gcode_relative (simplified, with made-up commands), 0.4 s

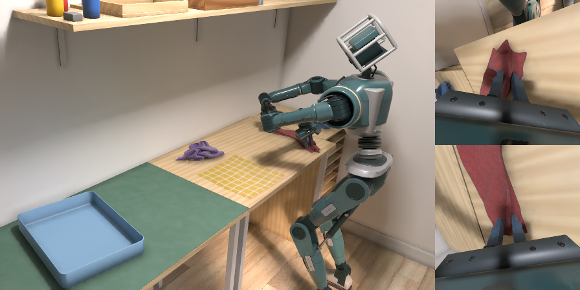R 554 -176 810, -10 -43 -90, -6 90 -42, 19. L 285 -107 810, -10 -42 -90, 46 79 -42, 19. Base. Camera -512 1896 1723, 52 -75 -41, -80 -59 6

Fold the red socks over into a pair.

T1 G91 G1 X5.4 Y24.5 Z35.8 A10.5 B-2.4 C-1.6 S18.8
T2 G91 G1 X8.7 Y30.8 Z36.2 A10.3 B-2.3 C-1.3 S19.4
